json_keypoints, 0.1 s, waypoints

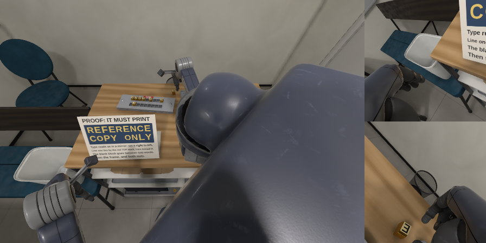R 413 -647 56, 0 0 -100, 68 -74 0, 16, tips 15 25 124, 15 69 126, 6 44 74, -9 41 66, -22 39 60. L 428 3 97, 0 0 -100, -100 0 0, 96, tips 15 12 123, 21 -106 124, 4 -106 125, -13 -107 122, -28 -104 102. Base. Head -62 54. Camera 67 -67 639, 27 -52 -81, -88 -47 0
{"right": {"points": [413.6, -646.9, 175.6, 401.0, -633.4, 55.6, 425.5, -660.1, 55.5], "thumb": [14.9, 25.2, 124.3], "index": [14.7, 69.1, 125.8], "middle": [6.2, 43.7, 74.4], "ring": [-9.5, 40.6, 66.2], "little": [-21.5, 39.2, 59.5]}, "left": {"points": [428.7, 3.2, 217.0, 370.5, 3.4, 97.1, 486.5, 3.5, 96.9], "thumb": [15.0, 12.0, 123.1], "index": [21.1, -105.7, 124.2], "middle": [4.0, -106.2, 125.3], "ring": [-12.6, -106.9, 121.5], "little": [-28.2, -104.4, 102.2]}, "base": [0.0, 0.0, 0.000], "head": [-1.083, 0.943]}

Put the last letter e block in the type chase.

{"right": {"points": [418.9, -643.3, 169.4, 406.2, -629.7, 49.5, 430.7, -656.5, 49.4], "thumb": [15.1, 26.0, 124.3], "index": [14.6, 68.7, 125.7], "middle": [6.0, 43.9, 74.7], "ring": [-9.5, 40.6, 66.3], "little": [-21.4, 39.2, 59.6]}, "left": {"points": [429.1, 3.6, 217.6, 371.0, 3.7, 97.6, 487.0, 3.7, 97.5]}, "base": [-0.2, -0.1, 0.000], "head": [-1.081, 0.942]}
